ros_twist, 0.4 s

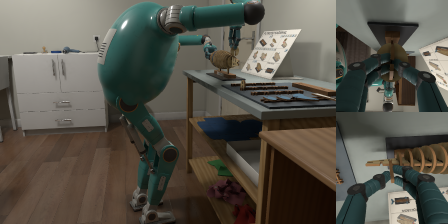R 430 -178 981, 4 7 -100, 24 97 8, 0, tips 0 -9 145, 12 8 146, -12 9 146. L 518 166 905, -21 -86 -46, 97 -24 1, 0, tips 0 9 145, 12 -9 146, -12 -9 146. Base. Camera -480 -1473 1017, 37 90 -24, 92 -38 -1

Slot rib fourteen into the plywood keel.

right_twist: {linear: {x: -0.002, y: 0.001, z: -0.035}, angular: {x: 0.02, y: 0.01, z: -0.10}}
right_gripper: {position: 0.000}
right_thumb: {thumb_x: 0.000, thumb_y: 0.000, thumb_z: 0.000}
right_index: {index_x: 0.000, index_y: 0.000, index_z: 0.000}
right_middle: {middle_x: 0.000, middle_y: 0.000, middle_z: 0.000}
left_twist: {linear: {x: 0.000, y: 0.000, z: 0.000}, angular: {x: 0.00, y: 0.00, z: 0.00}}
left_gripper: {position: 0.000}
left_thumb: {thumb_x: 0.000, thumb_y: 0.000, thumb_z: 0.000}
left_index: {index_x: 0.000, index_y: 0.000, index_z: 0.000}
left_middle: {middle_x: 0.000, middle_y: 0.000, middle_z: 0.000}
cmd_vel: {linear: {x: 0.000, y: 0.000}, angular: {z: 0.000}}
